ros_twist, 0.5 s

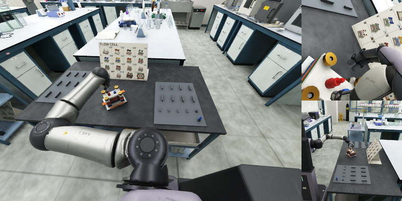R 379 -560 133, 0 -1 -100, 45 -89 1, 49, tips 13 10 105, 20 73 105, 5 71 105, -8 34 55. Base. Head -86 49. Camera 56 -80 599, 5 -66 -75, -100 -7 0

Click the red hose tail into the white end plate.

twist: {linear: {x: 0.000, y: 0.000, z: 0.000}, angular: {x: 0.00, y: 0.00, z: 0.00}}
gripper: {position: 0.025}
thumb: {thumb_x: 0.000, thumb_y: 0.007, thumb_z: 0.000}
index: {index_x: 0.000, index_y: -0.014, index_z: 0.000}
middle: {middle_x: 0.000, middle_y: -0.014, middle_z: 0.000}
ring: {ring_x: 0.000, ring_y: 0.000, ring_z: 0.000}
cmd_vel: {linear: {x: 0.000, y: 0.000}, angular: {z: 0.000}}
head: {pan: 0.00, tilt: 0.00}
